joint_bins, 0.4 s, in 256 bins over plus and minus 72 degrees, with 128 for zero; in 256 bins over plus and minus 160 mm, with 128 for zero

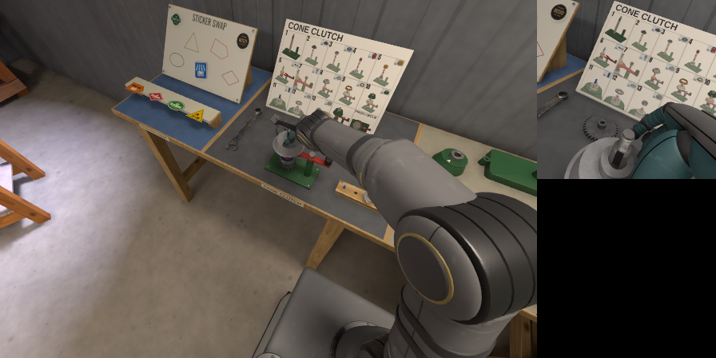R joints -48 17 -3 104 -31 17 81, 441 377 966, 0 46 -89, 100 0 0, 32, tips 13 9 104, 13 70 105, 5 37 58. Torso joints 499. Base. Camera 1 195 1459, 48 28 -83, 50 -87 0

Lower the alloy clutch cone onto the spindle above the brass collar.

130 126 130 128 131 130 125 92 128 131 128 128 126 128 128 127 129 128 128 128 128
